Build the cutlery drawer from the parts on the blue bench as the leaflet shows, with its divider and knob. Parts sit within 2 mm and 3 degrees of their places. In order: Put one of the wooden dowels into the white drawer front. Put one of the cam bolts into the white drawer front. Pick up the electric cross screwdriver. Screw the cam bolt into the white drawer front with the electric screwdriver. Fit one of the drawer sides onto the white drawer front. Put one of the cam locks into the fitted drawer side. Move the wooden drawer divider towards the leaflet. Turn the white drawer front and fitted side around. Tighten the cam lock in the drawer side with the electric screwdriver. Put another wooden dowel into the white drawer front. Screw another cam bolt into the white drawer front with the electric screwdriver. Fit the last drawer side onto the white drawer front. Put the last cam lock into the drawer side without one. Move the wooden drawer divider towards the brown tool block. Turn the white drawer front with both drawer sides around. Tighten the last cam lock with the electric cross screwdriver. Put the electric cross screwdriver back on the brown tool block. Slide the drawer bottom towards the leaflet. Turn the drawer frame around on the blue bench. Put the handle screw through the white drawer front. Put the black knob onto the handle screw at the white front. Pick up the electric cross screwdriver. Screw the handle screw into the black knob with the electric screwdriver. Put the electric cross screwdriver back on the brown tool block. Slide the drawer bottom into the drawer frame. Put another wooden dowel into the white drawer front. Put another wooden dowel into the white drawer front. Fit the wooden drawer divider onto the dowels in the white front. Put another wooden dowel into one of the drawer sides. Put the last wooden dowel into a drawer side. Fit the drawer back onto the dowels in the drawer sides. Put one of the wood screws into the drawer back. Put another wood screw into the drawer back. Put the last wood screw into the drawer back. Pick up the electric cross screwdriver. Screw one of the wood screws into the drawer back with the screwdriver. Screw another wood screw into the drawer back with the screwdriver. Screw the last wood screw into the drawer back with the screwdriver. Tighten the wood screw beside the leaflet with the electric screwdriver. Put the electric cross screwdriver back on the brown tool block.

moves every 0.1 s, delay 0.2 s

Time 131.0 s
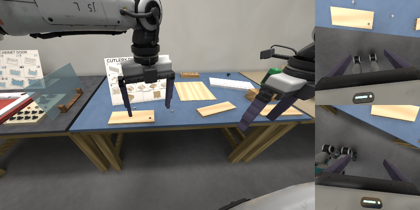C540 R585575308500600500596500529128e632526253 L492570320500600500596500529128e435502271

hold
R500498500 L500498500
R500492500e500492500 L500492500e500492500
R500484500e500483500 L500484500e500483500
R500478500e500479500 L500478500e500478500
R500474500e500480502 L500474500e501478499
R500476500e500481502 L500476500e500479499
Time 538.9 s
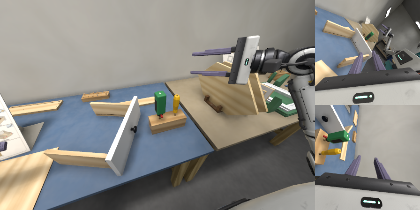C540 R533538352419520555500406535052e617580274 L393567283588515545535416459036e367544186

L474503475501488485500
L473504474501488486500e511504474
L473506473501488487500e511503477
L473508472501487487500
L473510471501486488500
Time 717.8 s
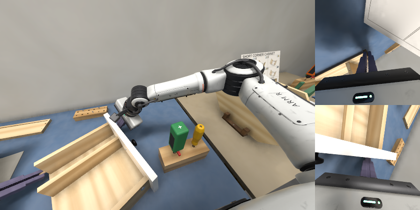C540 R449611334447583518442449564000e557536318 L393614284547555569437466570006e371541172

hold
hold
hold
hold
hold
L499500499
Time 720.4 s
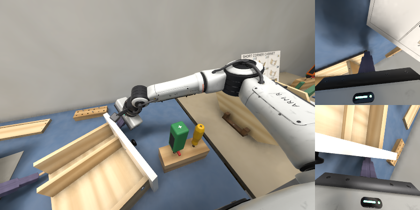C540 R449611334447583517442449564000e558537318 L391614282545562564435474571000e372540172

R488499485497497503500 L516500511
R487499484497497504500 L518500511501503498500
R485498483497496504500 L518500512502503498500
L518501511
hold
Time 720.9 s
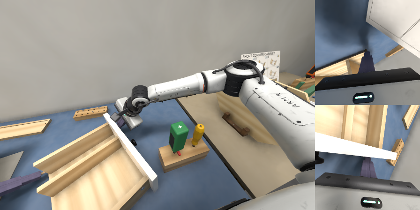C540 R449611334446583517442449564000e558537318 L393613283546562564435474572000e371540173

L516501510501502497500
R486499482
R485499481496495504500 L517501510
R480499474495494506500 L524500515502503497500
R476499470494493507500 L529500518503504496500
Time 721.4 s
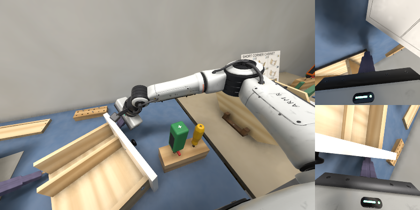C540 R449611334447583517442449564000e557537318 L393613283546562564435474571000e371540173

R481498476495494505500 L520501512502503497500
R501501502500501499500 L500501502500500500510
L501501502500500500505
hold
hold
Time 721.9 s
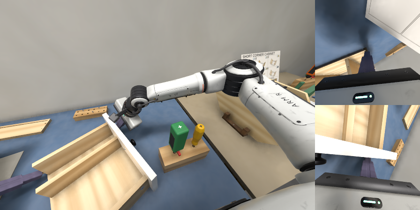C540 R449611334448583518442450564000e557537318 L394613284545562564435474571000e371540173

R500500500500499501500
hold
L500500500
R499499499499499500500 L501502502
R499499498 L502505503
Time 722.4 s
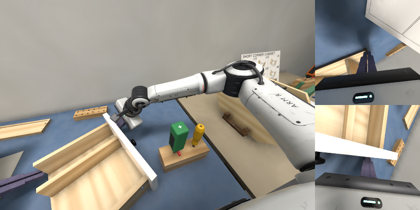C540 R449612334447583517442449564000e558538318 L394613284546562564435474571004e371540173

R498499497499499501500 L503505503
hold
hold
R498500498500499500500
R499500499 L502505502
R499501501500500500500 L501505502
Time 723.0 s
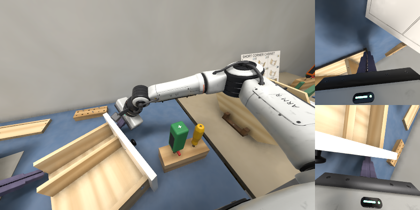C540 R449611334446583516442449564000e558538318 L394613285545561565435474571003e371540173

hold
R500501501
hold
hold
hold
hold
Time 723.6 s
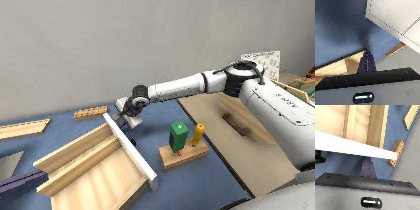C540 R449611334446583517442449563000e558538318 L394613285546561565435474571003e371540174

hold
hold
L501505502499500500513
hold
hold
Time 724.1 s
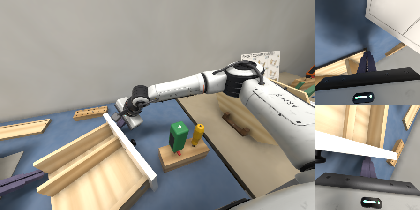C540 R449611334446583517442449563000e558538318 L394613285546561565435474571004e371540174

R500500501
hold
L500500499
hold
hold
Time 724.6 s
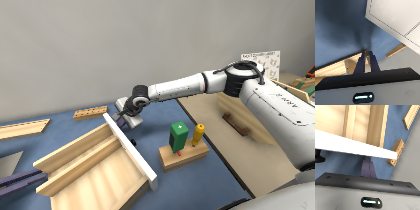C540 R449611334446583516442449564000e558538318 L394614285546561564435474571017e371540174

R504501503 L496500496
R507500507 L492500493
R508500508 L491500492
R507500507 L492501494
R504500504 L495501496
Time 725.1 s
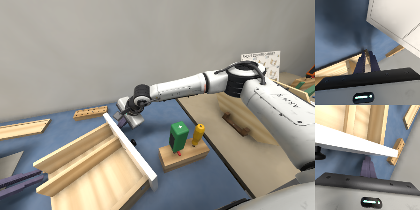C540 R451611336446583517442449563000e560538318 L392614283546562564435474571016e372540172

R501500501
hold
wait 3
R500500499 L501500501
hold
hold
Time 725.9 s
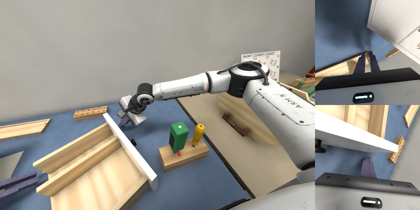C540 R452611337446583516442449564000e562538318 L391614281546562564435474571016e372539172

hold
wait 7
L498491498
L496480495
L495470492
L494464491
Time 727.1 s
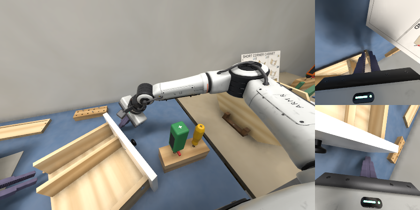C540 R452611337446583516442449564000e562538318 L390610281546561564434474571016e373538170

L494461491
L494463491
L495471493
L497480495
L498489498e502504496
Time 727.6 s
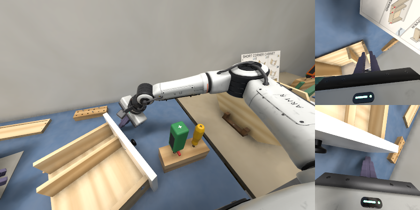C540 R452611337446583516442449564000e561538318 L387591276545562564434474571016e378535162

Le500505499
R500500500 L500500500
hold
hold
L501502500500502502500
L502505502500505504500
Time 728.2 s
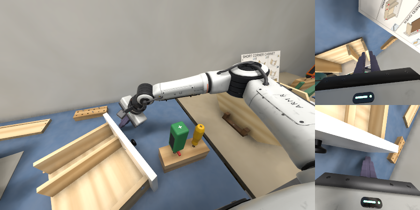C540 R452611337446583516442449564000e562538318 L386588275546562564435474571016e378536161

L504509504499510508500e492507510
L505513505498515512500e488511517
L503516507498519517500e485513523
L499517509498522521500e484512528
L492516512497523525500e483509534
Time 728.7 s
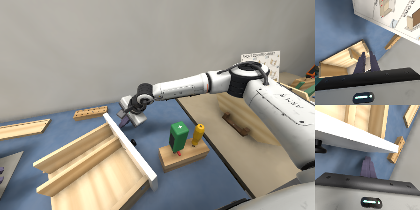C540 R453611337446583517442449564000e562538318 L388593277547569555453467582016e373540169

L483513515496524530500e484506540
L474506520496523533500e486503543
L467496524495521535500e488499545
L461484527496518537500
L459473529497514537500
